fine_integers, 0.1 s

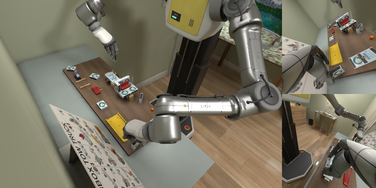R 451 -182 1041, -27 -2 -96, -8 100 0, 19, tips 15 26 134, 17 73 135, 7 49 68, -11 47 60. L 644 271 932, 1 -4 -100, -26 97 -4, 13, tips 16 -30 122, 18 -72 123, 7 -47 81, -11 -43 71. Base. Camera 879 525 1535, -49 -51 -70, -77 64 7
45083,-18186,104123,1126,-28653,103,1896,1454,2584,13371,1659,7341,13521,712,4858,6800,-1093,4683,6026,64351,27127,93221,-4063,31080,-688,1344,1623,-2957,12214,1794,-7162,12342,669,-4681,8055,-1069,-4340,7103,0,0,0

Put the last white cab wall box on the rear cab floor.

45006,-12905,104878,669,-28649,-84,400,1532,4158,12991,1836,5759,13105,711,4810,6843,-1112,4616,6010,64359,27127,93216,-4066,31081,-707,1331,1691,-2965,12221,1739,-7135,12331,665,-4704,8060,-1073,-4395,7044,-2,-5,-2
